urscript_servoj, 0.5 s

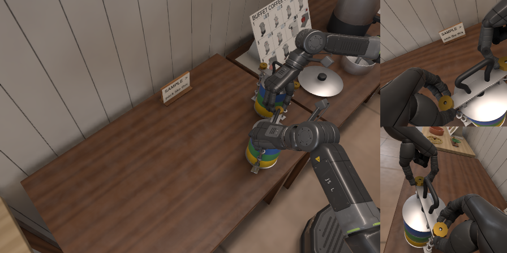R joints 95 -2 -78 32 111 -69 -18, 614 95 188, -29 19 -94, 57 82 -1, 20, tips 15 30 124, 24 66 125, 6 64 125, -10 43 56, -22 42 51. L joints 99 53 -88 95 73 -62 52, 590 238 186, 1 -21 -98, -100 -4 0, 19, tips 19 -30 124, 24 -64 125, 6 -64 124, -10 -43 56, -22 -42 51. Torso joints 249. Base. Camera 507 728 883, 35 -47 -81, -81 -58 -1
servoj([1.6619, -0.0383, -1.3591, 0.5663, 1.9315, -1.1987, -0.3222]) # right
rq_move(201) # right
set_thumb([0.015, 0.030, 0.124]) # right
set_index([0.024, 0.066, 0.125]) # right
set_middle([0.006, 0.064, 0.125]) # right
set_ring([-0.010, 0.043, 0.056]) # right
set_little([-0.022, 0.042, 0.051]) # right
servoj([1.7341, 0.9336, -1.5374, 1.6654, 1.2783, -1.0767, 0.9161]) # left
rq_move(204) # left
set_thumb([0.019, -0.030, 0.124]) # left
set_index([0.024, -0.064, 0.125]) # left
set_middle([0.006, -0.064, 0.124]) # left
set_ring([-0.010, -0.043, 0.056]) # left
set_little([-0.022, -0.042, 0.051]) # left
set_torso([0.249])
set_base([0.000, 0.000, 0.0000])

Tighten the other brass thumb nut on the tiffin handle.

servoj([1.6625, -0.0420, -1.3591, 0.5592, 1.9319, -1.2014, -0.3238]) # right
rq_move(240) # right
set_thumb([0.018, 0.052, 0.117]) # right
set_index([0.022, 0.055, 0.122]) # right
set_middle([0.006, 0.055, 0.122]) # right
set_ring([-0.010, 0.044, 0.055]) # right
set_little([-0.021, 0.042, 0.051]) # right
servoj([1.7338, 0.9339, -1.5360, 1.6633, 1.2848, -1.0751, 0.9063]) # left
rq_move(152) # left
set_thumb([0.017, -0.019, 0.125]) # left
set_index([0.024, -0.074, 0.125]) # left
set_middle([0.006, -0.075, 0.125]) # left
set_ring([-0.010, -0.041, 0.060]) # left
set_little([-0.022, -0.041, 0.053]) # left
set_base([0.000, 0.000, 0.0001])
